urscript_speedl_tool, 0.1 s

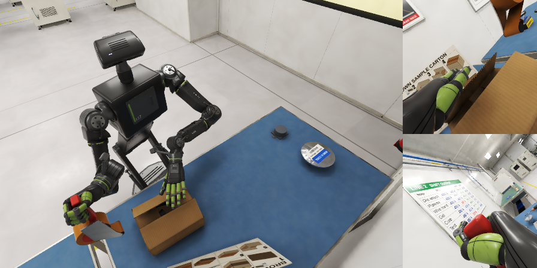R -360 590 192, 37 -7 -93, -90 -25 -35, 0, tips 49 67 95, 19 34 75, 5 32 75, -8 27 74, -19 28 73. L -156 879 435, -2 94 -35, -4 35 94, 30, tips 55 -104 75, 27 -144 96, 5 -153 102, -18 -145 98, -40 -122 85. Base. Camera 1851, -2 75 66, 100 3 0

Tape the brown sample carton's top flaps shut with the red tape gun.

speedl(in_tool([-0.158, -0.003, 0.004, -0.07, -0.04, -0.01]), a=5) # right
rq_move(255) # right
set_thumb([0.000, 0.000, 0.000]) # right
set_index([0.000, 0.000, 0.000]) # right
set_middle([0.000, 0.000, 0.000]) # right
set_ring([0.000, 0.000, 0.000]) # right
set_little([0.000, 0.000, 0.000]) # right
speedl(in_tool([0.012, -0.005, 0.160, 0.07, -0.05, 0.06]), a=5) # left
rq_move(176) # left
set_thumb([0.000, 0.000, 0.000]) # left
set_index([0.000, 0.000, 0.000]) # left
set_middle([0.000, 0.000, 0.000]) # left
set_ring([0.000, 0.000, 0.000]) # left
set_little([0.000, 0.000, 0.000]) # left
set_base([0.000, 0.000, 0.00])
